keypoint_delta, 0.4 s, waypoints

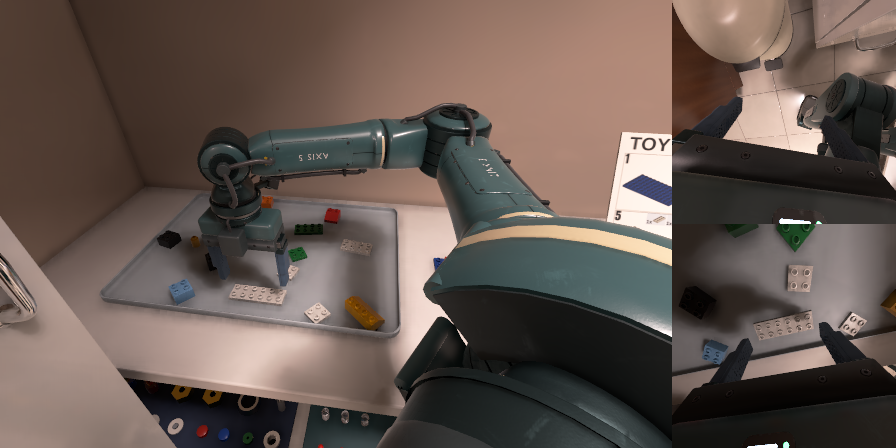R -137 370 373, 1 100 0, 99 -1 -16, 94. L -262 680 -237, -8 99 -10, 53 13 84, 110. Base. Head -50 36. Camera 1208, 0 58 81, 100 0 0

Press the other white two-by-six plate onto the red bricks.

R500509500 L501500499498500502498500502 E500500
